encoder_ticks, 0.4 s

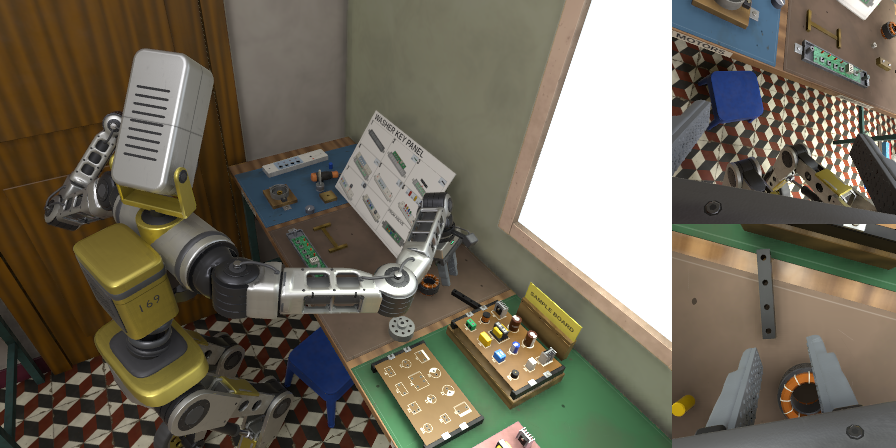R joints 81 46 -77 67 -117 98 100, 551 -409 71, 3 -33 -94, -99 -14 2, 36. L joints -32 51 73 137 -63 93 10, 264 315 210, 48 -59 -65, -40 -81 43, 110. Torso joints 335. Base. Camera -252 -754 932, 56 52 -64, 68 -73 0
2964,2569,1169,2814,714,3164,3191,36,1687,2632,2879,3611,1326,3101,2161,110,335,0,0,2048

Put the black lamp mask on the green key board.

2965,2535,1158,2653,674,3117,3178,36,1687,2632,2879,3611,1326,3101,2161,110,335,0,0,2048
